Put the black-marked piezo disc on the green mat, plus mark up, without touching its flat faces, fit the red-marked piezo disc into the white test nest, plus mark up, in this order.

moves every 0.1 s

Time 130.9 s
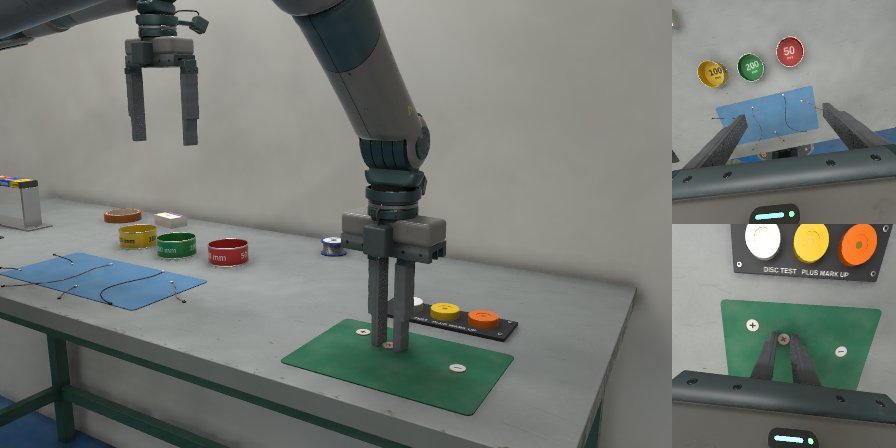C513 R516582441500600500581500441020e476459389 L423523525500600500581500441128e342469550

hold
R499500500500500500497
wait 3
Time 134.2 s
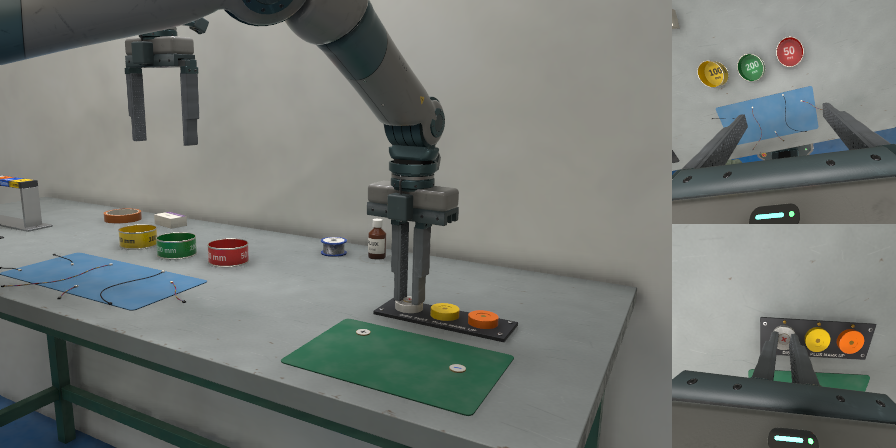C513 R526578474500600500581500441019e477467418 L423523525500600500581500441128e342468550

hold
hold
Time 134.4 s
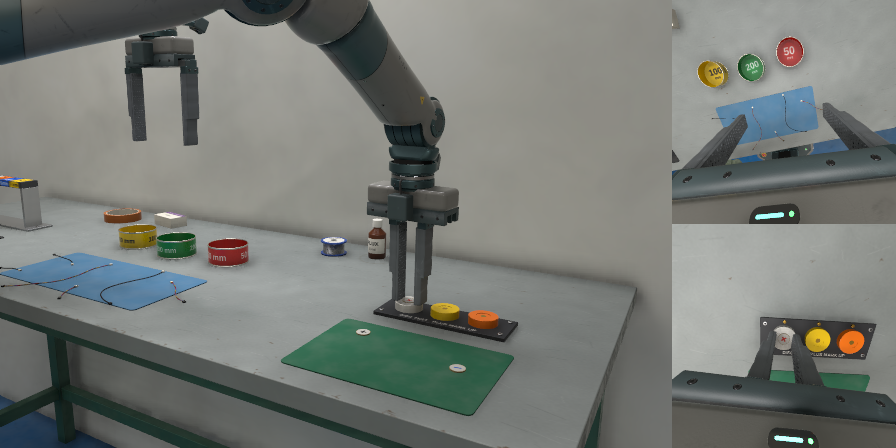C513 R526578474500600500581500441027e477467418 L423523525500600500581500441128e342468550

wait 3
R499495500
R499489500500500500508e498497505
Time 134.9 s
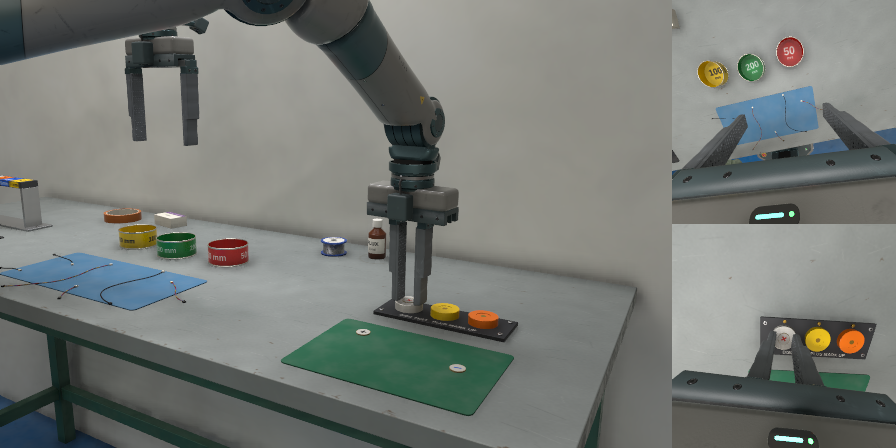C513 R526578473500600500581500441027e477467418 L423523525500600500581500441128e342468550

R499479500
R498469500500500500507
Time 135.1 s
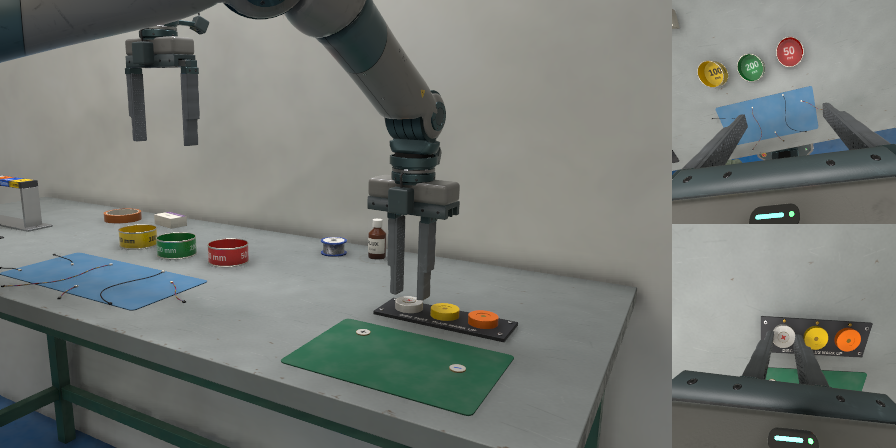C513 R526575474500600500581500441042e476465418 L423523525500600500581500441128e342468550

R498460499
R498453500500500500508
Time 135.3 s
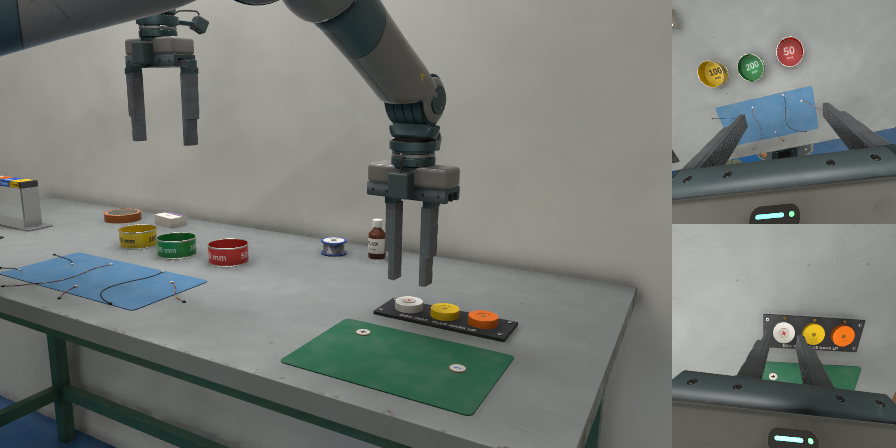C513 R526569473500600500581500441050e476462417 L423523525500600500581500441128e342468550

R498453499
R498457500e498490490
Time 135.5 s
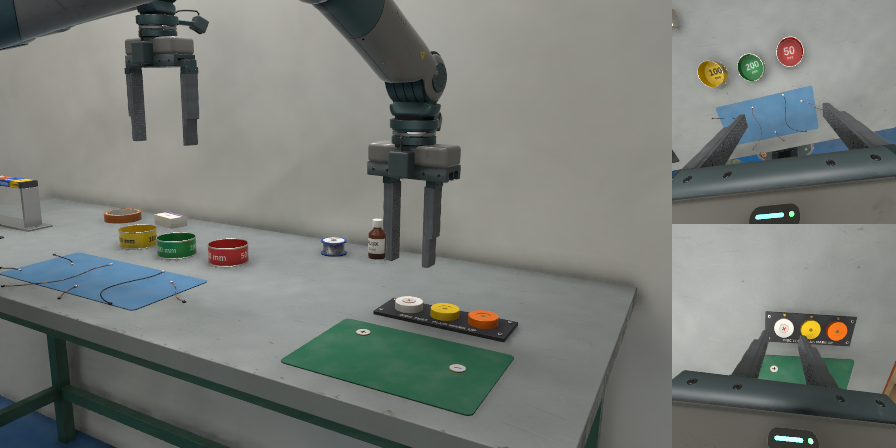C513 R526561474500600500581500441050e475458415 L423523525500600500581500441128e342468550

R498466499e499494493
R499475499
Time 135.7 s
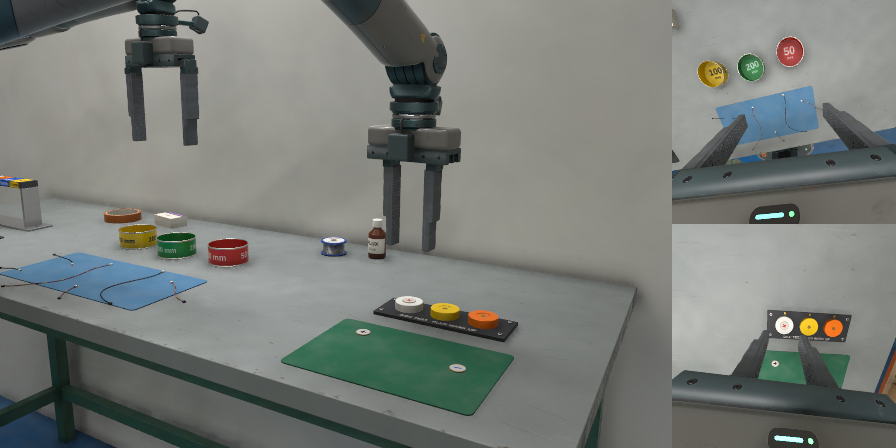C513 R526556474500600500581500441050e474456413 L423523525500600500581500441128e342468550

R499485499
hold
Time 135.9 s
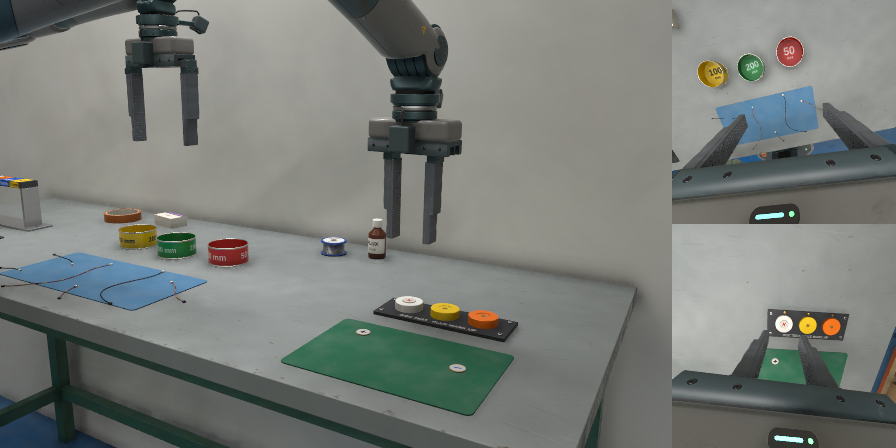C513 R526554473500600500581500441050e474455412 L423523525500600500581500441128e342468550

hold
hold
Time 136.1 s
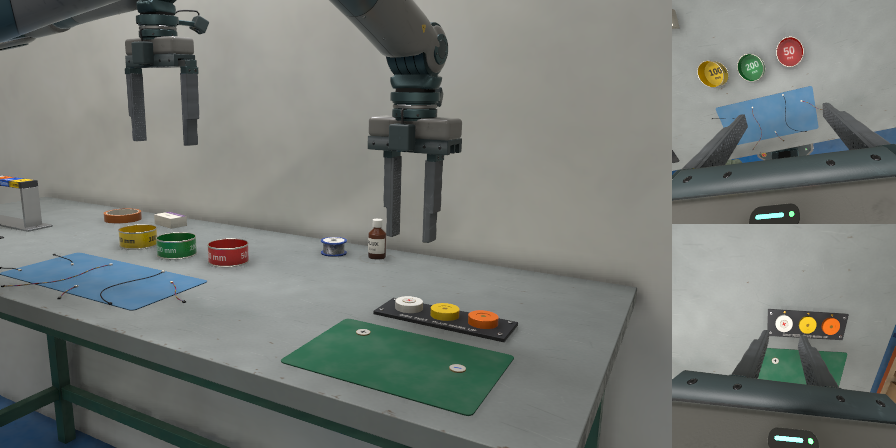C513 R526554474500600500581500441050e474455412 L423523525500600500581500441128e342468550

hold
hold
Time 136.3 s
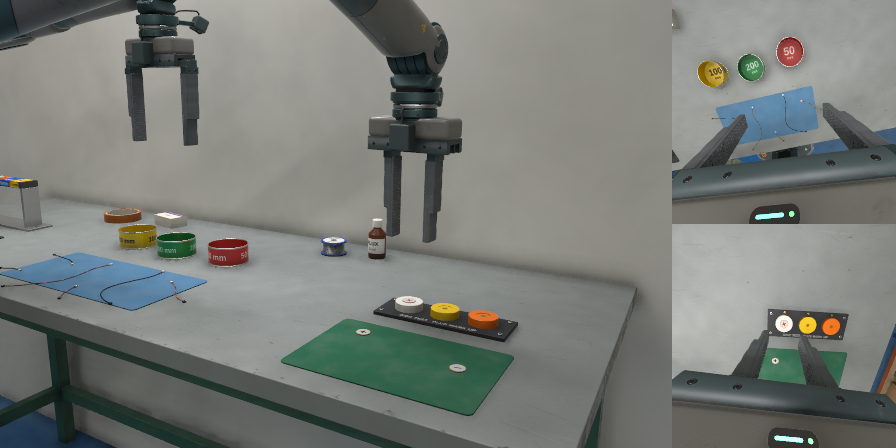C513 R526554474500600500581500441050e474455412 L423523525500600500581500441128e342468550

hold
hold
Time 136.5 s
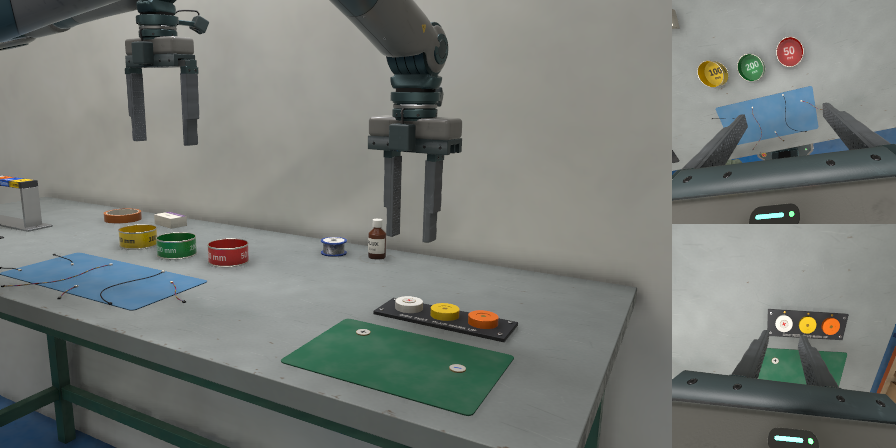C513 R526554473500600500581500441050e474455412 L423523525500600500581500441128e342468550

hold
hold
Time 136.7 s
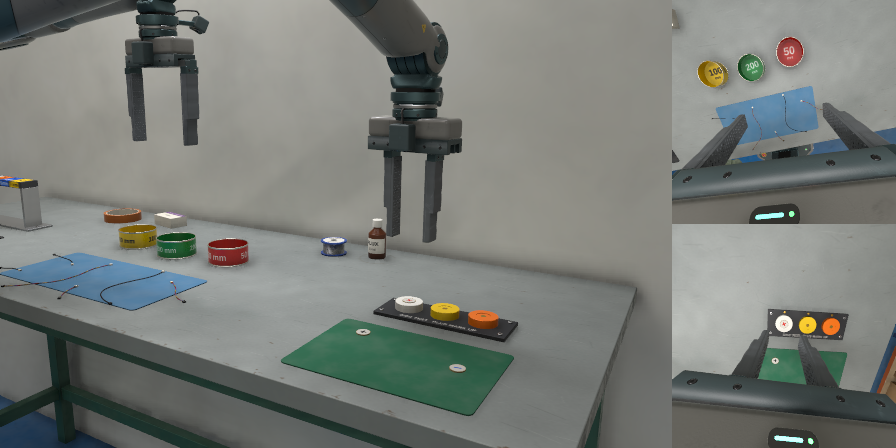C513 R526554474500600500581500441050e474455412 L423523525500600500581500441128e342468550

done
